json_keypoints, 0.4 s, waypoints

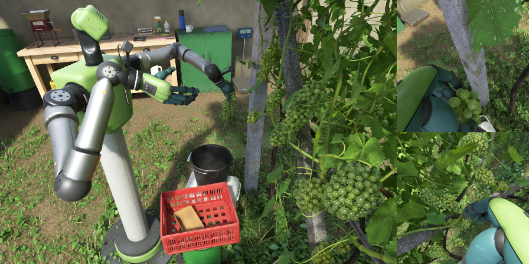R 504 -114 1343, 38 92 -12, 81 -39 -44, 96, tips 15 -12 123, 21 106 124, 4 106 125, -13 107 122, -28 104 102. L 521 467 1008, 36 -13 -92, -5 -99 11, 33, tips 15 -20 124, 21 -77 125, 4 -57 125, -13 -73 121, -28 -90 109. Camera 823 -783 1635, -32 77 -55, 93 35 -5
{"right": {"points": [458.8, -223.8, 1357.3, 457.2, -91.0, 1367.9, 551.1, -136.4, 1317.2], "thumb": [14.9, -12.0, 123.1], "index": [21.1, 105.6, 124.2], "middle": [3.9, 106.3, 125.3], "ring": [-12.6, 106.7, 121.6], "little": [-28.2, 104.3, 102.2]}, "left": {"points": [477.5, 482.1, 1118.9, 519.5, 441.0, 1011.1, 522.3, 493.1, 1005.1], "thumb": [14.8, -19.8, 124.3], "index": [21.1, -77.2, 124.9], "middle": [4.0, -57.5, 125.0], "ring": [-12.7, -73.5, 121.5], "little": [-27.8, -90.2, 108.9]}}

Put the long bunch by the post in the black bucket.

{"right": {"points": [458.7, -223.9, 1357.4, 457.1, -91.1, 1368.0, 551.0, -136.6, 1317.3]}, "left": {"points": [467.2, 426.1, 996.8, 488.8, 377.7, 887.4, 499.1, 413.0, 880.3], "thumb": [15.0, -32.4, 122.1], "index": [20.9, -69.6, 124.1], "middle": [4.0, -56.4, 125.0], "ring": [-12.0, -71.2, 120.8], "little": [-27.7, -90.3, 109.0]}}
